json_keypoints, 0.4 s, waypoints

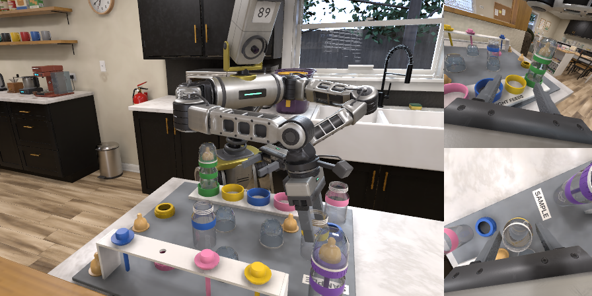R 633 -168 83, 22 13 -97, 53 -85 0, 71. L 324 -128 94, 13 -98 -17, -99 -14 0, 68. Base. Camera 1025 -578 450, -85 42 -33, 45 90 -2
{"right": {"points": [606.2, -184.4, 198.8, 608.8, -129.5, 82.7, 657.2, -207.0, 83.1]}, "left": {"points": [308.0, -10.7, 114.9, 280.5, -133.7, 94.1, 367.4, -121.8, 93.8]}, "base": [0.0, 0.0, 0.000]}

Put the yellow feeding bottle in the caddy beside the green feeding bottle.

{"right": {"points": [606.6, -184.7, 186.5, 609.4, -129.6, 70.5, 657.7, -207.3, 70.8]}, "left": {"points": [307.7, -10.5, 115.0, 280.2, -133.6, 94.2, 367.1, -121.7, 94.0]}, "base": [-0.1, -0.1, 0.000]}
